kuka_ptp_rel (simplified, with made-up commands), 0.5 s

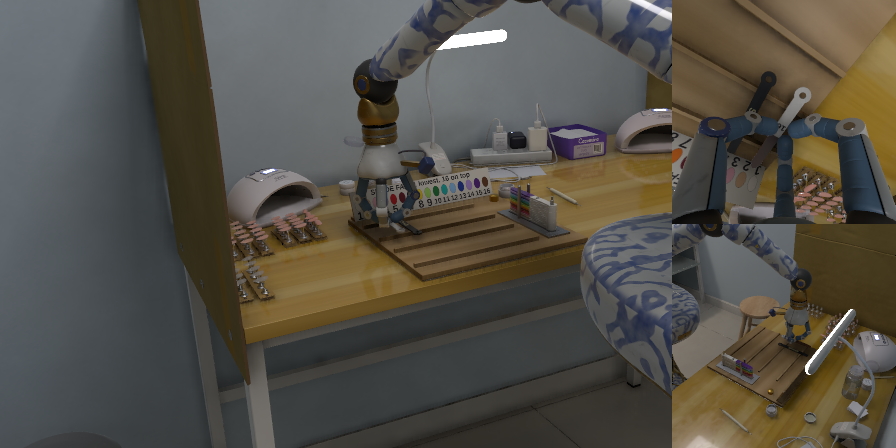R joints -34 54 -1 73 0 54 -64, 541 307 35, 0 -2 -100, -12 99 -2, 12, tips 0 -16 134, 11 8 132, -10 7 133. Torso joints 474. Base. Camera -647 690 477, 92 -22 -33, -26 -96 -8

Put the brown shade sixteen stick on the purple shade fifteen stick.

PTP_REL {A1 5.26, A2 -13.49, A3 -2.77, A4 21.89, A5 -0.69, A6 -7.64, A7 -7.09}
GRIP(8.0)
